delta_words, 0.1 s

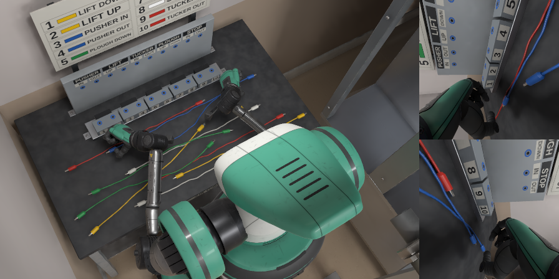R 200 1439 851, 58 74 34, -47 -4 88, 13, tips 17 26 106, 18 64 108, 7 43 74, -10 41 66, -21 39 59. L -237 1438 591, -60 75 -29, 47 3 -88, 13, tips 17 -26 106, 18 -64 108, 6 -43 74, -10 -40 66, -21 -39 59. Base. Camera 1492, 6 91 40, 100 -7 0

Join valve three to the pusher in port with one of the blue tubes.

R left 2 down 5 away 4 tipaway 0 close 3t500503499i500498500m500500500r500500500l500500500 L left 2 down 6 away 4 tipaway 0 close 3t500497499i500502500m500500501r500500500l500500500
